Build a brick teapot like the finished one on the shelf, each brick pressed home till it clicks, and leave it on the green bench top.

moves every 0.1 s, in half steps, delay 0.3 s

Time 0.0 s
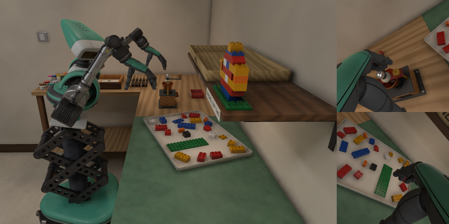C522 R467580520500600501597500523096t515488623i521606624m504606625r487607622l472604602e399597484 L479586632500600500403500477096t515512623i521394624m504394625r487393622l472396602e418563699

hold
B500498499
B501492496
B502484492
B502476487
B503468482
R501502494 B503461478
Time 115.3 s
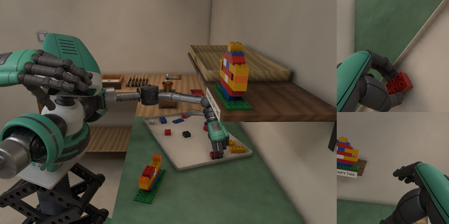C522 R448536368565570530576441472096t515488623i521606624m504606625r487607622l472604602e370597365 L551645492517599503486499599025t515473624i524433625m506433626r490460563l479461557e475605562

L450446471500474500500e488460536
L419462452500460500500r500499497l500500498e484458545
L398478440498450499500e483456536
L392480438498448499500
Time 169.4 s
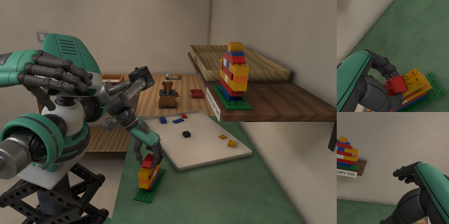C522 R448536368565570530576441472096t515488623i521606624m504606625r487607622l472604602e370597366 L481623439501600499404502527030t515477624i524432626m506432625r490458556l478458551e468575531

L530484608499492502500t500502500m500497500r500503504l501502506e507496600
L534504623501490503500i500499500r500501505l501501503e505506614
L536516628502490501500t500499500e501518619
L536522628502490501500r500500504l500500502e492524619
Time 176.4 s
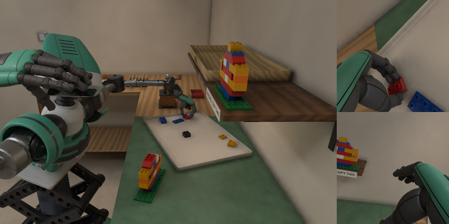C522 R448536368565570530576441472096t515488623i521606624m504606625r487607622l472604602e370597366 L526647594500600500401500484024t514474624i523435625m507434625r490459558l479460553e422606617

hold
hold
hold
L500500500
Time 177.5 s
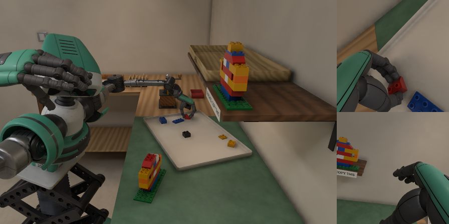C522 R448536368565570530576441472096t515488623i521606624m504606625r487607622l472604602e370597366 L526646594500600500401500484023t514473624i524435625m506434625r490457556l478458550e422606617

Lt500502500i500498500m500498500
Lt500502500i500497500m500497500
Lt500503500i500496500m500496500
Lt501506500i500493500m500494500r500501504l500500503
Lt501505500m500495500l500501503
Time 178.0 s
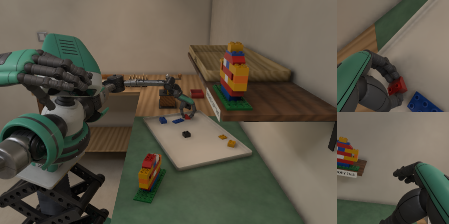C522 R448536368565570530576441472096t515488623i521606624m504606625r487607622l472604602e370597366 L526646594500600500401500484027t514475624i524433625m506432625r490458556l478458550e422606617

Lr500501507l501502506
Ll500501503
Lr500500504l501502504
Lr500500502l501501503
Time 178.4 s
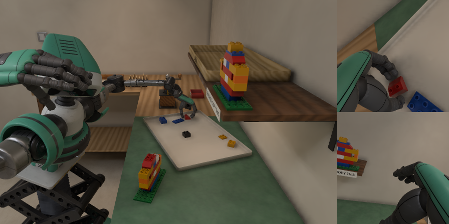C522 R448536368565570530576441472096t515488623i521606624m504606625r487607622l472604602e370597366 L526646594500600500401500484039t515480624i524426625m506426625r490459559l478459553e422606617

L500484500r500500502l501501503
L500462500r500500502
L501450498500512500500
L500456500498530499500
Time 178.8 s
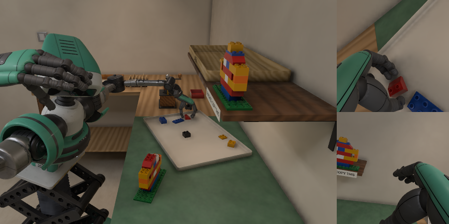C522 R448536368565570530576441472096t515488623i521606624m504606625r487607622l472604602e370597366 L526646594500600500401500484040t515481624i524426625m506426625r490460564l479461558e422606617

L500470500496546500500
L499482502493556501500
L499492502492560503500
L499496502492562503500
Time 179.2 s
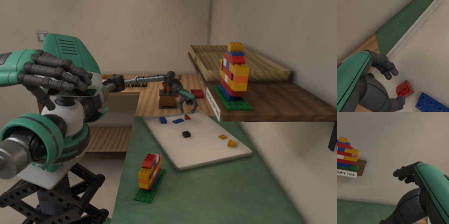C522 R448536368565570530576441472096t515488623i521606624m504606625r487607622l472604602e370597366 L526638594500600499400500497040t515481624i524426625m506426625r490460566l479461559e423606617

L499496502492562503500
L502496501495562502500
L502498501494562504500
L500500500496564505500
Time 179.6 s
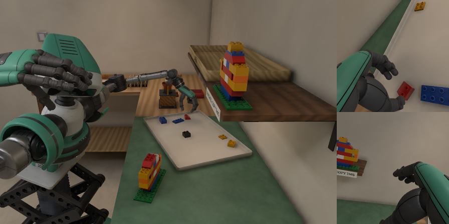C522 R448536368565570530576441472096t515488623i521606624m504606625r487607622l472604602e370597366 L526636594498600495406499533040t515481624i524426625m506426625r490460566l479461559e424605616

L500502500495564506500
L501504498496562505500e569486463
L501504498498560505500
L500502500498558505500
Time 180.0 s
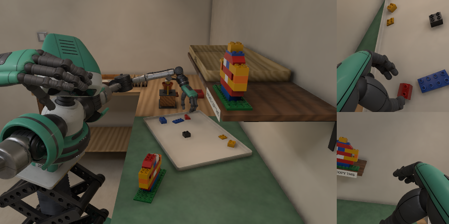C522 R448536368565570530576441472096t515488623i521606624m504606625r487607622l472604602e370597366 L526636594492599493433500574040t515481624i524426625m506426625r490460566l479461559e434604613

L500506500499552506500
L500510500499542506500
L500508500500526504500
hold
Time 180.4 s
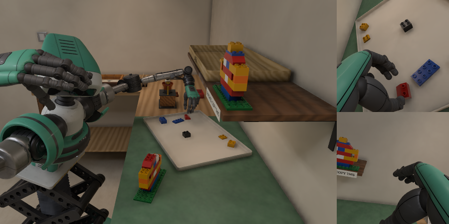C522 R448536368565570530576441472096t515488623i521606624m504606625r487607622l472604602e370597366 L526636594486599495468500595040t515481624i524426625m506426625r490460566l479461559e448602604

hold
hold
hold
L504524502500502500500t500497500i500502500m500503500
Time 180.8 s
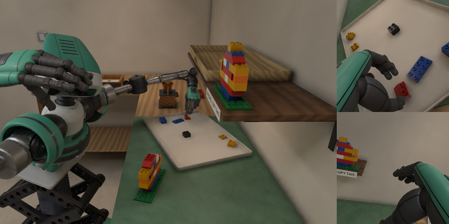C522 R448536368565570530576441472096t515488623i521606624m504606625r487607622l472604602e370597366 L526638594483598497484500599040t515481624i524426625m506426625r490460566l479461559e456601596

L505546502500504500500t500495500i500504500m500505500
L504550502
L502534501t500496500i500504500m500505500
L499516502t500497500i500504500m500505500
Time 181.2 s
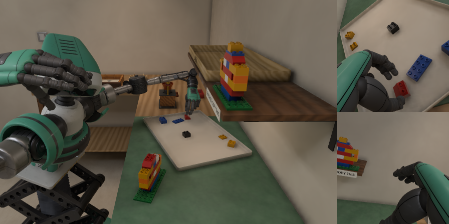C522 R448536368565570530576441472096t515488623i521606624m504606625r487607622l472604602e370597366 L526641594483598497484500599038t515480624i524427625m506427625r490460566l479461559e457602596

Lt500497500i500504500m500505500
Lt500501500i500499500m500501500
L500496500t501488498i499504499m500505498r500500499l500500499
L500472500t502476493i499509497m500510495r500500497l500500497
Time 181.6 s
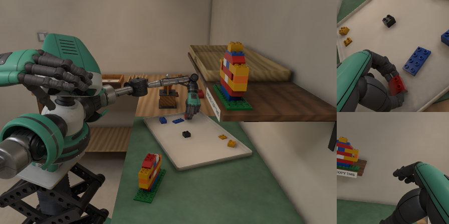C522 R448536368565570530576441472096t515488623i521606624m504606625r487607622l472604602e370597366 L527647594483598498485500599029t515476624i524432625m506432625r490460566l479461559e457605596

L498446495t503468489i498515496m499514494
L491446467500492500500r500500497l501499497
L482462439500486500500i498516496m499516494r500500497l501499498e446490550
L474472418500480500500l501499498
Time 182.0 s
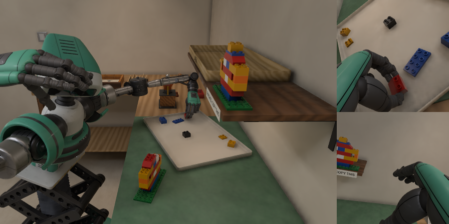C522 R448536368565570530576441472096t515488623i521606624m504606625r487607622l472604602e370597366 L527643595483598498485500599026t516474624i523432625m506433625r490460564l479461557e458604595

L465478394498474499500i499516495r500500497l500500498
L459480374498470499500
L455484363498466499500t502469489m500515494r500499497l500500498
L454486360497466501500
